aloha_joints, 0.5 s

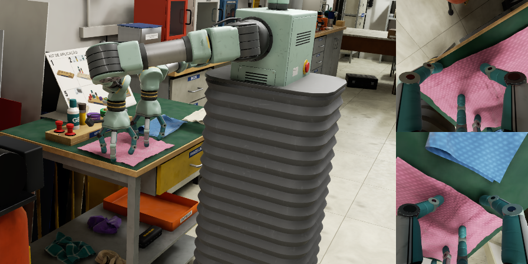R joints 71 4 -96 86 -138 97 55, 441 62 817, 0 1 -100, -100 0 0, 80, tips 0 -47 147, 40 23 146, -43 26 146. L joints 78 47 -107 107 -130 81 41, 442 246 817, 0 0 -100, 100 0 0, 83, tips 0 47 147, 42 -25 146, -44 -27 146. Torso joints 403. Base. Camera -469 1428 1382, 44 -85 -31, -88 -48 6
[1.365, 0.820, -1.861, 1.873, -2.262, 1.416, 0.724, 0.58, 0.000, 0.047, 0.147, 0.042, -0.025, 0.146, -0.044, -0.027, 0.146, 1.240, 0.064, -1.681, 1.505, -2.416, 1.702, 0.964, 0.56, 0.000, -0.047, 0.147, 0.040, 0.023, 0.146, -0.043, 0.026, 0.146, 0.403, 0.000, 0.000, 0.000]

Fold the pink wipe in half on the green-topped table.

[1.358, 0.809, -1.863, 1.873, -2.270, 1.416, 0.737, 0.45, 0.000, 0.041, 0.147, 0.038, -0.021, 0.147, -0.045, -0.025, 0.146, 1.237, 0.050, -1.687, 1.488, -2.417, 1.702, 0.963, 0.50, 0.000, -0.041, 0.146, 0.033, 0.020, 0.146, -0.044, 0.026, 0.146, 0.402, 0.000, 0.000, 0.000]
